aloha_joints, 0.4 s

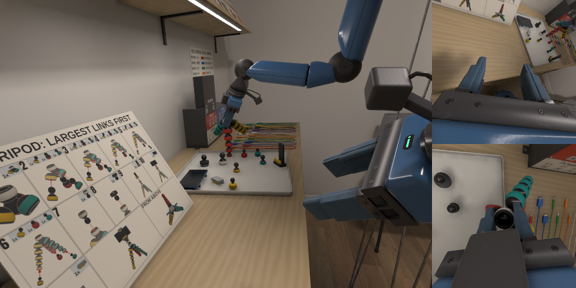R joints 25 6 93 -12 -73 -21, 508 -460 972, 32 -37 -87, -11 -93 35, 33. L joints 43 3 92 60 -103 117, 448 305 1024, 44 -75 -50, -62 -65 43, 60. Torso joints 845. Base. Camera 589 592 1167, -3 -96 -26, -100 5 -8
[0.752, 0.046, 1.601, 1.051, -1.804, 2.050, 0.63, 0.430, 0.100, 1.631, -0.209, -1.266, -0.370, 0.35, 0.845, 0.000, 0.000, 0.000]

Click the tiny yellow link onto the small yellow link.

[0.757, 0.046, 1.603, 1.053, -1.809, 2.049, 0.63, 0.381, 0.025, 1.880, -0.145, -1.348, -0.271, 0.00, 0.845, 0.000, 0.000, 0.000]
